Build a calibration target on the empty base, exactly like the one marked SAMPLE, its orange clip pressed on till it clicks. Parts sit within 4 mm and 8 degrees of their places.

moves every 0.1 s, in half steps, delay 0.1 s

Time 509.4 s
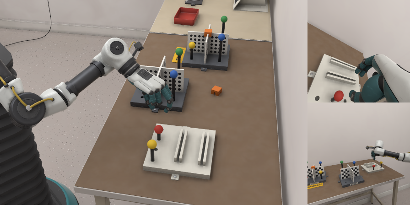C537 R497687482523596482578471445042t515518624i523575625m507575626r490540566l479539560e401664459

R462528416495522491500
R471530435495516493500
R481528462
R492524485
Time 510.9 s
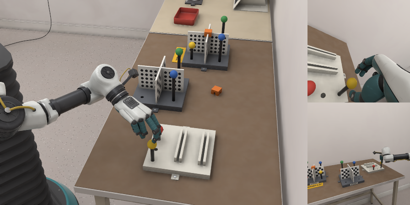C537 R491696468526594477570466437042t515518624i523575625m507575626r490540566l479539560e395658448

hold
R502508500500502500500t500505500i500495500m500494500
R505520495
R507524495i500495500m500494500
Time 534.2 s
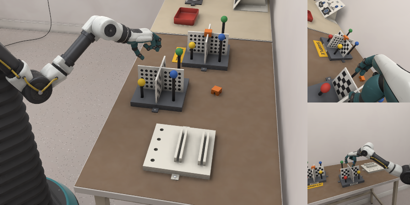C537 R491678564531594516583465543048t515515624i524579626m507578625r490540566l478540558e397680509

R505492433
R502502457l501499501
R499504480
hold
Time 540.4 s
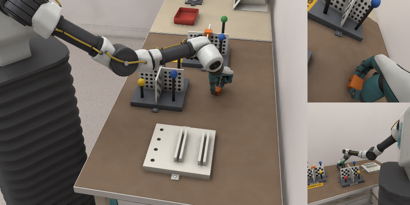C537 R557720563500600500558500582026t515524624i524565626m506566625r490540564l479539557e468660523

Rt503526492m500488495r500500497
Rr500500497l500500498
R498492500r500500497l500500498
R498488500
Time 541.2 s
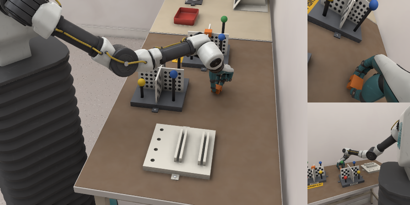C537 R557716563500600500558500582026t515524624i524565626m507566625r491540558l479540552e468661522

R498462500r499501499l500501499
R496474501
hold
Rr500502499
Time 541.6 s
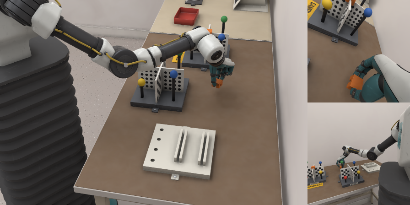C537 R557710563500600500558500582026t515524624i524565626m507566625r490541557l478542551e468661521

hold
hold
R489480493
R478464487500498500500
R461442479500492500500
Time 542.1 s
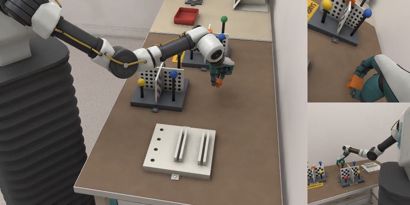C537 R555707562500600500558500582026t515524624i524565626m507566625r490543556l478542551e467663519

R446428475500486502500
R433416471500480502500
R426416472501478504500
R418418477501476504500
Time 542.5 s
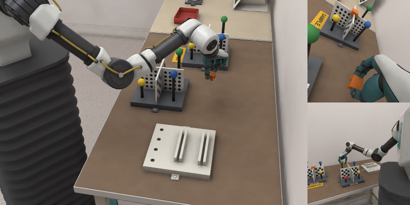C537 R544693557500600500548500588026t515524624i524565626m507566625r490543556l478542551e464665505

R415422483501474504500
R408430490501474504500t504527492i498485495m499489496
R403438497503476504500
R396454510503480504500
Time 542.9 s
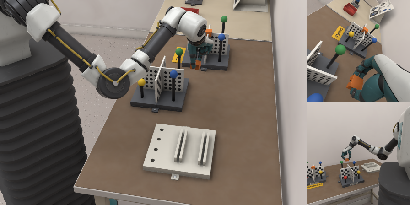C537 R527679554499600500533500594026t515524624i525565626m507566625r490543556l478542551e462663489

R396470520501484504500
R399496532501490504500
R409516541
R429534540
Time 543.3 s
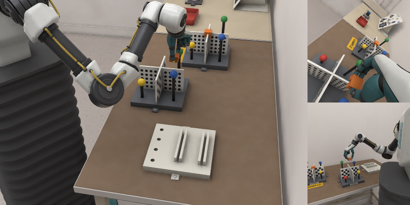C537 R510677558497600501526500597026t515524624i525565626m507566625r490543556l478542551e456667485

R452540533
R476536519
R491528509
R498516502
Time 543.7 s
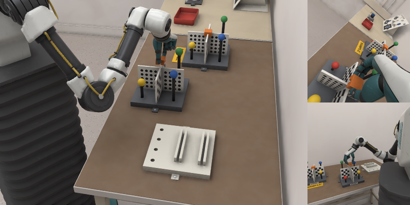C537 R501685563497600501525500597026t515524624i525565626m507566625r490543556l478542551e448675491

R498510500
hold
R498500502
hold
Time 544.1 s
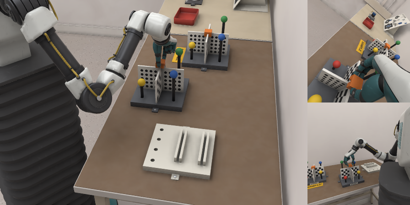C537 R501687563497600501525500597026t515524624i525565626m507566625r490543556l478542551e447675492

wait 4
R498498502
hold
hold
Rt505527492i497485495
hold
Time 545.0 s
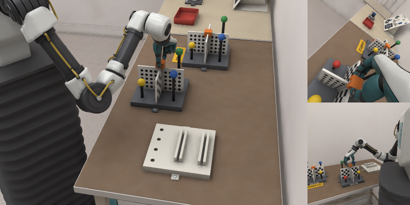C537 R502687563497600501525500597026t516524624i525565626m507566625r490543556l478542551e447675492

hold
R498498502500500498500
R496500501499498496500
R496502501
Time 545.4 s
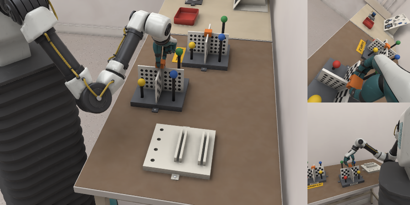C537 R502687563497600501525500597026t517524624i524565626m507565625r490543556l478542551e447676492

R496504501
R498504502t502527491m499490496
R498504502
R498504502
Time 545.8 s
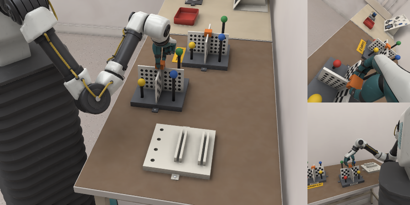C537 R501688563498600501525500597026t516524624i524565626m506565625r490543556l478542551e446676492

R498504500
R498504500
R498504500
R498504502
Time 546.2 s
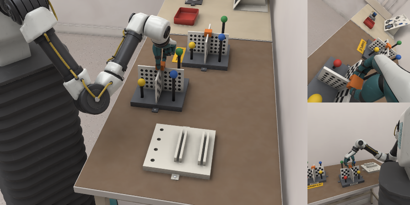C537 R501690563498600501525500597026t516524624i524565626m506565625r490543556l478542551e445676492

R498502502
hold
hold
hold
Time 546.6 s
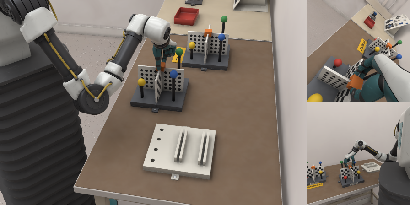C537 R501690563498600501525500597026t516524624i524565626m506566625r490543556l478542551e445677492

Rt501514497i499492498m500495498
R498494502t499500500i500499500m500499500
Rt500498500i500502500m500502500
R498492502t500496500i500504500m500504500
R498488500t501497500i500505500m500505500
R498482498
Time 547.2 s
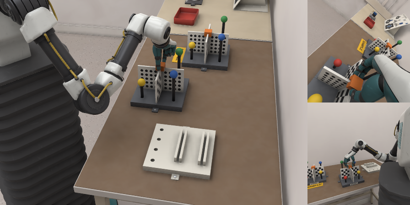C537 R501689563498600501525500597035t516519625i524570626m506570625r490543556l478542551e446676492

R498478498t500501500i500504500r500498503l500499501
R498480500i500502500m500501500r500498506l500498505
R498486502t499502500r500499505l500499504
Rr500499503l500499503
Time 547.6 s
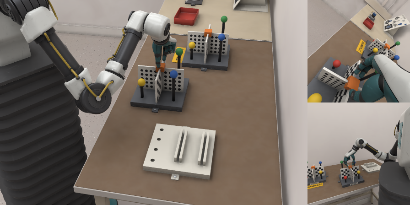C537 R501686563498600501525500597036t516521625i524572626m506572626r490541561l478540555e447675491

Rt499501500r500500502l501498503
Rr500500502l501498503
Rr500500502
Rt500513500i499486500m500488500r500500504l500501503
R496500501l500501502
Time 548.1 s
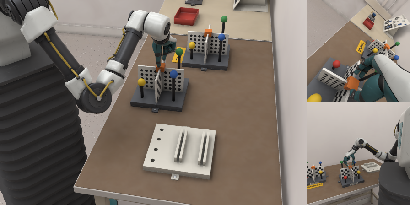C537 R501686563498600501525500597031t515523625i524570626m506570626r490540564l479538558e447675491

Rt500512500i500492499m500488500
Ri500495499
R498498502t500502499i500496499m500498499
Rt501508497i499493499m500496498r500500498l500500498
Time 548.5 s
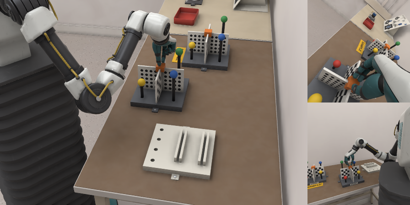C537 R501686563498600501525500597009t515535625i524560626m506558626r490541566l479539560e447675491

R498500502t500501500i500499500m500500499r500499500l501500500
hold
R498502502m500502501r500500501l500500501
R498504502
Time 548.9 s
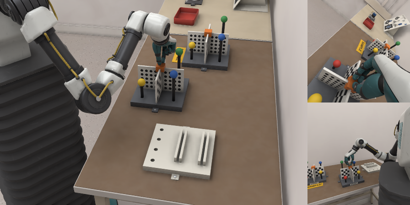C537 R501687563498600501525500597005t515537624i524557625m506558624r490540566l479539559e447675491

R498506502
R498506500
R498510500
R498514500
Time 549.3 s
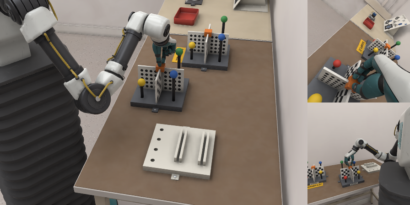C537 R501687563498600501525499597007t515536625i524557625m506558625r490540566l478539560e446676491

R498518500m500499500
R498520500
R500522500i500501500
R503500504500500500500t500499500
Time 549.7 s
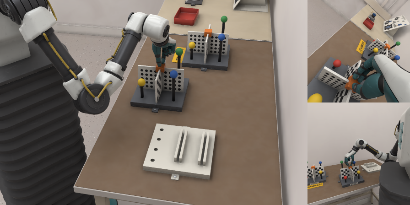C537 R501688563499600501525499597006t515536624i524557625m506558625r490540566l478539560e446676491

R500500502498500502500
hold
R498500502500500500500
Rm500501500
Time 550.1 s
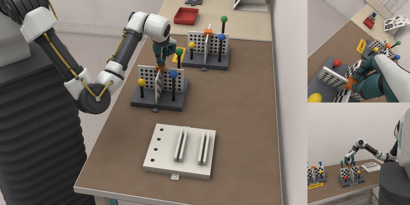C537 R501688563498600501525500597006t515536624i524558625m506557625r490540566l478539560e447676491

hold
Rt499498500i500501500m500502500
R494492501t499484500i500513500m500513500
R490478499498500500500t500469499i500524500m500525500
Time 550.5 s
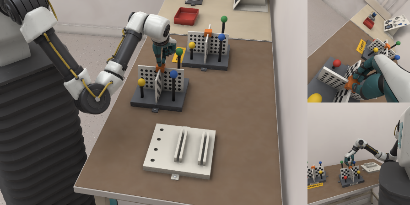C537 R501688563499600501525499597008t515535624i524558625m506559625r490540566l478539560e446676491

R482456498t500467499i500524501m500523501
R469436498t500480500i500520500m500520500
R461426497t500494500
R459426497
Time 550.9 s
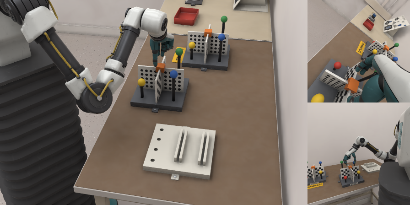C537 R497679562499600500525500597068t515503624i524586626m506586626r490540566l478539560e450673488

R467438498
R476456499500500502500
R486474502
hold
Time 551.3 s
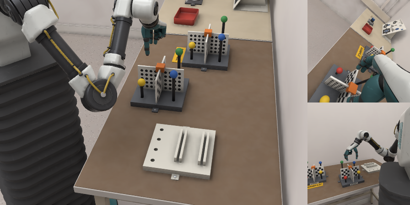C537 R491668561498600500525500597069t515504624i524589626m507589625r490540566l478539560e454668485

hold
hold
hold
hold
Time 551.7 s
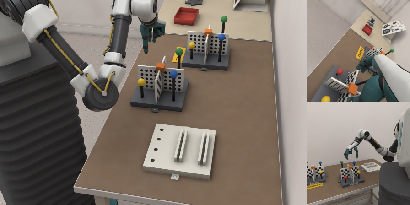C537 R491668562498600500525500597069t515504624i524589626m507589625r490540566l478539560e454668485

hold
hold
hold
hold
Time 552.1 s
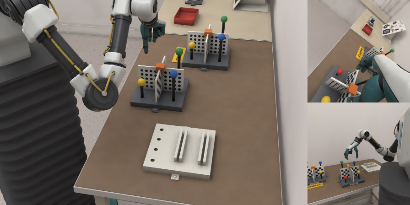C537 R491668562498600501525500597069t515504624i524589626m507589625r490540566l478539560e454668485

hold
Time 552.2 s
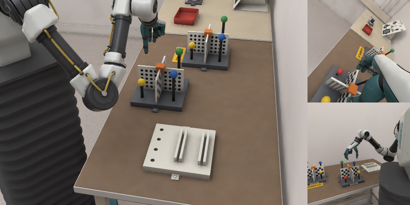C537 R491668562498600501525500597069t515504624i524589626m507589625r490540566l478539560e454668485

hold
hold
hold
hold
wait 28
done
